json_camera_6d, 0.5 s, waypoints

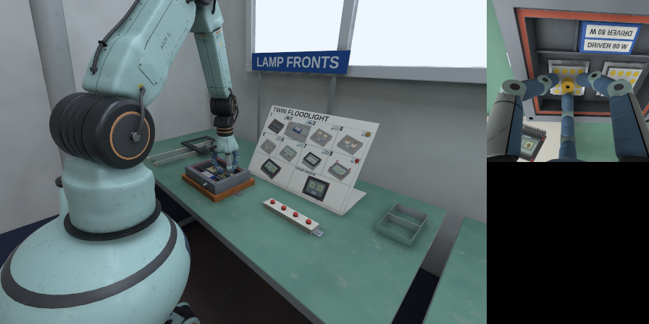R -63 36 878, 1 91 42, -25 -41 88, 28, tips 0 -22 147, 19 11 146, -19 11 147. Base. Camera 450, -1 -91 -41
{"arm": {"position": [-0.063, 0.036, 0.878], "rotation": [-0.967, 0.115, -0.226, -0.253, -0.407, 0.878], "gripper": 0.028, "thumb": [0.000, -0.022, 0.147], "index": [0.019, 0.011, 0.146], "middle": [-0.019, 0.011, 0.147]}, "base": [0.000, 0.000, 0.000]}

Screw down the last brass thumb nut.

{"arm": {"position": [-0.063, 0.036, 0.879], "rotation": [-0.207, 0.414, -0.886, -0.978, -0.078, 0.192], "gripper": 0.028, "thumb": [0.000, -0.022, 0.147], "index": [0.020, 0.012, 0.147], "middle": [-0.019, 0.012, 0.147]}, "base": [0.000, 0.000, 0.000]}
